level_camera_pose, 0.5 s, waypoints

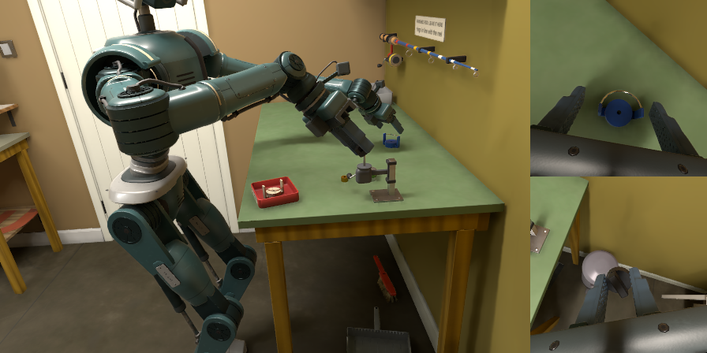R 163 278 723, 66 75 -11, 33 -42 -85, 28. L 388 435 1294, 57 74 35, 53 0 -85, 80. Base. Camera 503, -4 41 91, 99 10 0
R541570431566575489533458415028 L597609573557574535553500415080 B500500500

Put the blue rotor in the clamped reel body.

R541569431566575489533458415022 L598619572554574540559500419075
